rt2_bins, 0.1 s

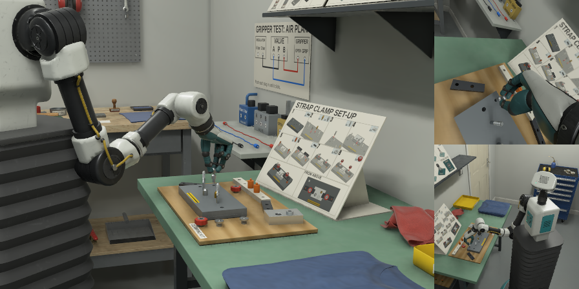R 495 -243 90, 0 0 -100, 100 -8 0, 6, tips 15 35 124, 24 56 126, 6 56 125, -10 42 56, -22 42 51. Base. Camera -791 -1255 481, 77 60 -19, 61 -79 0

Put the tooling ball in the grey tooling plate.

0 128 128 128 128 128 128 255 128 128 128 128 128 128 128 128 128 128 128 128 128 128 128 128 128 128
